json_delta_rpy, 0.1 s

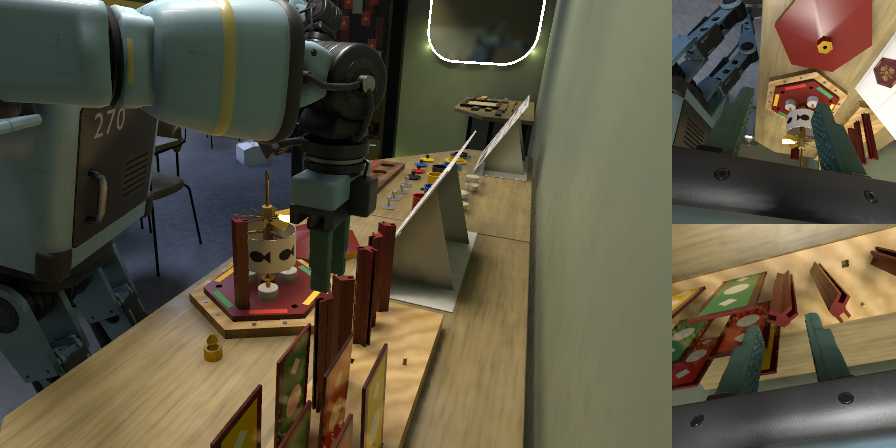R 489 -319 219, -1 -1 -100, 28 96 -1, 37. L 357 353 320, -13 -40 -91, 95 -32 1, 50. Base. Camera 533 -796 468, -7 93 -37, 99 10 4

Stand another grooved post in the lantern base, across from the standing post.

{"right": {"position": {"x": 0.4, "y": -0.5, "z": -5.0}}}
